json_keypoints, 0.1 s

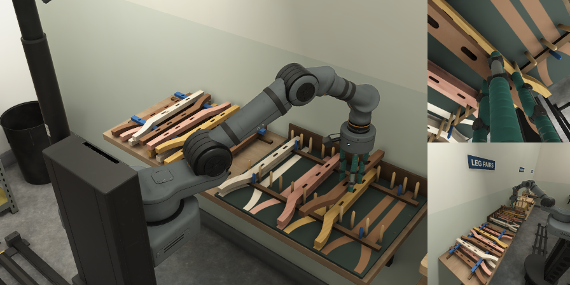R 627 -257 126, -1 0 -100, 0 -100 0, 44. Base. Camera -539 -813 1159, 59 57 -57, 67 -74 -5
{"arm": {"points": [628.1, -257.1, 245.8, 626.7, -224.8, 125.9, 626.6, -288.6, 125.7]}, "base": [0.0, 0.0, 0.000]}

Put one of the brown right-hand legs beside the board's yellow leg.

{"arm": {"points": [627.4, -314.7, 243.8, 626.9, -289.0, 123.8, 626.8, -340.8, 123.9]}}
